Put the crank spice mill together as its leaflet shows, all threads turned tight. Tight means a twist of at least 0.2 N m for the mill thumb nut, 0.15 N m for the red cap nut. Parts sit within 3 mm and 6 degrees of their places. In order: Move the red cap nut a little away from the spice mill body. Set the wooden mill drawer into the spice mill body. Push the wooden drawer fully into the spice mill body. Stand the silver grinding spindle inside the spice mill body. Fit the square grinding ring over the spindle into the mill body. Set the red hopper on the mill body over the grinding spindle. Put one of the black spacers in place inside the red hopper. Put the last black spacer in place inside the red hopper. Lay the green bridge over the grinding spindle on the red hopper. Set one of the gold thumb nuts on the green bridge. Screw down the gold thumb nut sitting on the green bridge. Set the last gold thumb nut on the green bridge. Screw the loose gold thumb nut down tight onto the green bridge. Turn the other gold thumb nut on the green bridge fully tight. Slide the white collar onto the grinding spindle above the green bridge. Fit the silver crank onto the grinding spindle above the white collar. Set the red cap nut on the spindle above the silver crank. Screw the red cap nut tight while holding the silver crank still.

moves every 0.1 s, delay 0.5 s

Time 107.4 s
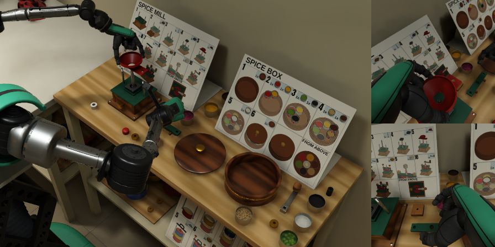C546 R484775529461573556582500557039t515510624i515584625m506543574r490540566l478539559e470708411 L454751569515592465407501463052t517499625i516408626m506455562r490457556l478458551e339709568

L500514500
L500506500
hold
Lt501456494
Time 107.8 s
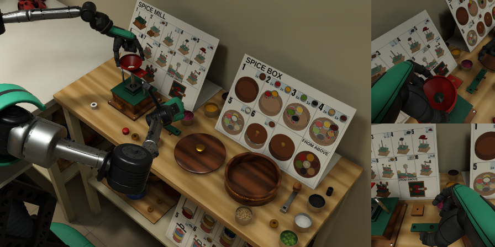C546 R484775529461573556582500557039t515510624i515584625m506543574r490540566l478539559e470708411 L453757570513592464407499464052t517499625i516408626m506455562r490457556l478458551e340711567

hold
hold
L500500500
L500501500500501500500
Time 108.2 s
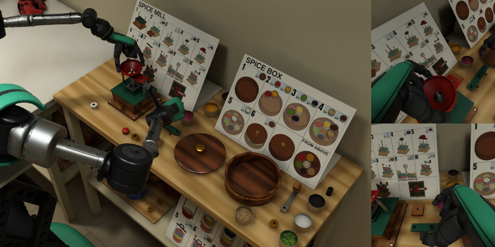C546 R484775529461573556582500557039t515510624i515584625m506543574r490540566l478539559e470708411 L453761570514592464407499464052t517499625i516408626m506455562r490457556l478458551e340713567

L500503500
L500504500
L500505499
L499505499
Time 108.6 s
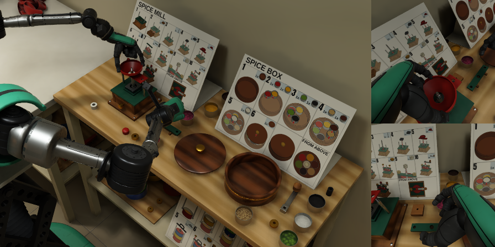C546 R484775529461573556582500557039t515510624i515584625m506543574r490540566l478539559e470708411 L453761570514592464407499464052t516499625i516408626m506455562r490457556l478458551e340713567

hold
hold
L500499500
hold
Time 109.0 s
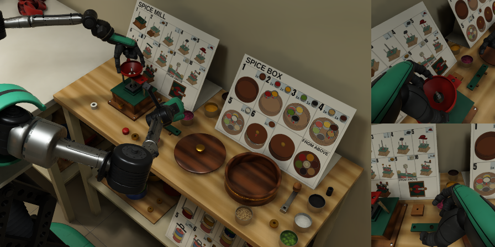C546 R484775529461573556582500557039t515510624i515584625m506543574r490540566l478539559e470708411 L453763570513592464407499464052t516499625i516408626m506455562r490457556l478458551e341714566

hold
L500501500500500501500
L500504500
L500509499
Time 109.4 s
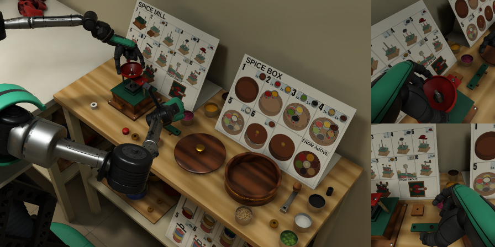C546 R484775529461573556582500557039t515510624i515584625m506543574r490540566l478539559e470708411 L453763570513592464407499464052t516499625i516408626m506455562r490457556l478458551e341714566

L499513499501500500500
L499519500
L499523499
L500524498
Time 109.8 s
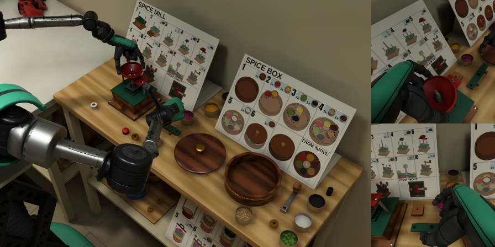C546 R484775529461573556582500557039t515510624i515584625m506543574r490540566l478539559e470708411 L453764570512592464407499464052t516499625i516408626m506455562r490457556l478458551e341714566

L500516499
L499510499
L499505499
L499502500
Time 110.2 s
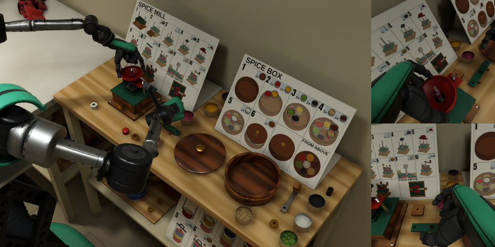C546 R484775529461573556582500557039t515510624i515584625m506543574r490540566l478539559e470708411 L453771570513593464407499464052t516498625i516408626m506455562r490457556l478458551e342717565

hold
hold
L499501500t501478500i501522500
Lt501500500i500500501
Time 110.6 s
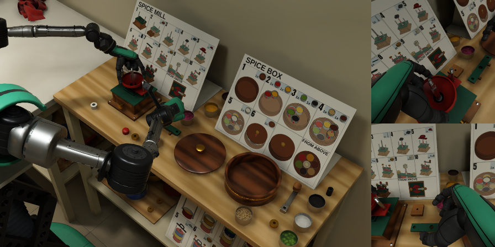C546 R484775529461573556582500557039t515510624i515584625m506543574r490540566l478539559e470708411 L453776570513593464407499464052t516498625i516408626m506455562r490457556l478458551e342719564

Lt500501500i500499500
Lt499502500i500499500
Lt499502500
Lt500502500i500499500
Lt500502500i500498500
hold
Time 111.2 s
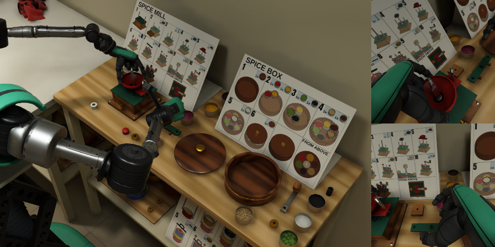C546 R484775529461573556582500557039t515510624i515584625m506543574r490540566l478539559e470708411 L453776570513593464407499464054t517499625i516406626m506455562r490457556l478458551e342720563

hold
Lt500502500i500499500m500501505r500501502l500500502
hold
Lt500502500i500499500m500501506r501503503l501502504
Lt499502500m500501505r501503504l501501503
Li499499499m500500505r500501506l501503504
Lm500500504r500500505l500501504
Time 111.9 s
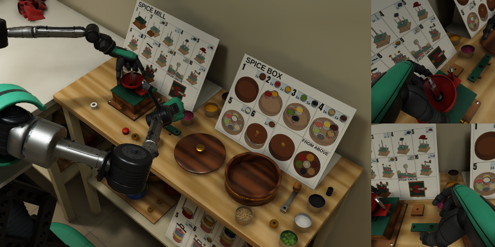C546 R484775529461573556582500557039t515510624i515584625m506543574r490540566l478539559e470708411 L453776570512593464407499464060t516503625i516402626m506455563r490457556l478458551e342720563

L500498500t500501500m500500503l501501503
L499491503i500497499r500500502l500500502e498493503
L496483507500499500500i500496499e495490506
L490476513499497499500e486489509
